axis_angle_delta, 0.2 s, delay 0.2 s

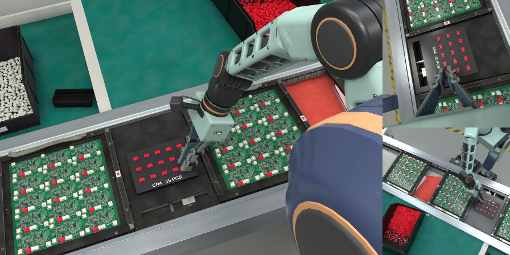R 420 353 66, -12 39 -91, 95 30 0, 8. Base. Camera -141 300 898, 62 4 -78, -1 -100 -6

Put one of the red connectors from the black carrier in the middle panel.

position: -0.5 -1.7 1.4; rotation: 0.90 0.43 -0.01 0.9; gripper: 0.5
